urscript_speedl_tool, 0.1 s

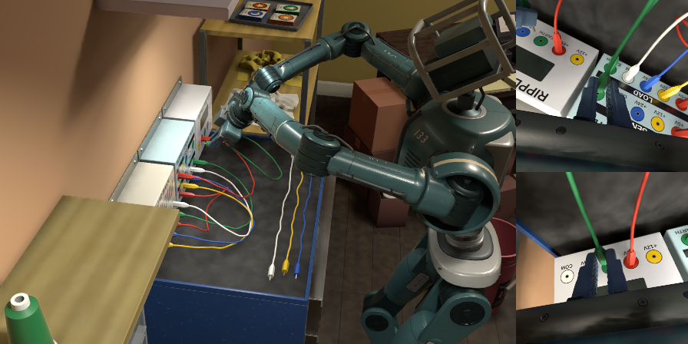R -71 986 1628, -57 82 7, -17 -3 -99, 13. L -97 940 1486, -53 79 31, -14 29 -95, 13. Base. Camera 1082, 1 57 82, 100 -3 0

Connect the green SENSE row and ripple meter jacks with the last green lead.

speedl(in_tool([0.001, -0.008, 0.024, 0.00, 0.00, 0.00]), a=5) # right
rq_move(254) # right
speedl(in_tool([-0.002, 0.007, 0.027, 0.00, 0.00, 0.00]), a=5) # left
rq_move(255) # left
set_base([0.000, 0.000, 0.00])
